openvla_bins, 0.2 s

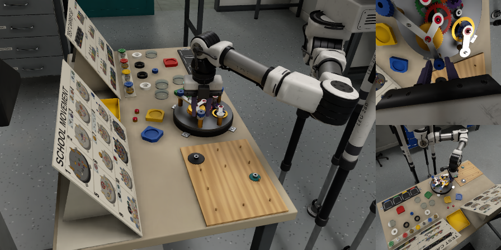R 40 -41 1070, -4 79 61, 100 0 6, 31. Base. Camera 702, 4 -79 -61

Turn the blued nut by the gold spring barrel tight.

128 128 127 132 59 75 72 128 128 128
